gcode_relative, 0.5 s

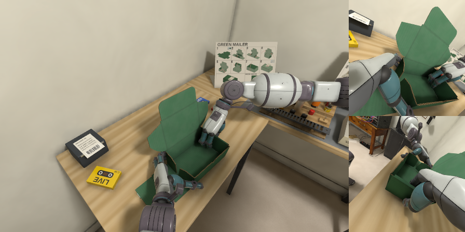R 622 -207 23, 0 1 -100, 8 100 1, 5, tips 22 48 152, 29 73 153, 6 73 153. L 626 -13 36, -10 -88 -46, -99 9 5, 119, tips 16 34 139, 30 -155 134, 6 -151 140. Base. Camera 398 292 615, 51 -57 -64, -74 -67 0

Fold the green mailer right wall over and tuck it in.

T1 G91 G1 X0.0 Y0.0 Z0.0 A0.0 B0.0 C0.0 S0.0
T2 G91 G1 X1.4 Y8.0 Z1.0 A0.2 B-0.8 C-0.1 S119.0
T2 M100 (thumb) 3.9 -0.6 -1.0
T2 M100 (index) 0.1 1.9 2.4
